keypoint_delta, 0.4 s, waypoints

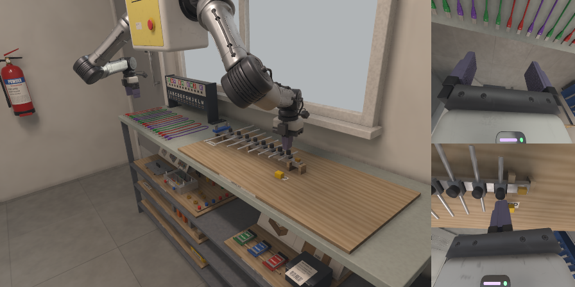R 236 428 976, 0 100 0, 76 0 -65, 0. L -500 346 1654, 0 100 0, 61 0 -79, 94. Base. Camera 1337, -2 38 92, 100 6 0

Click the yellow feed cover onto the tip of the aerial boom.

R466517446476500530523500473 L500500500499500499499500499 B500499500
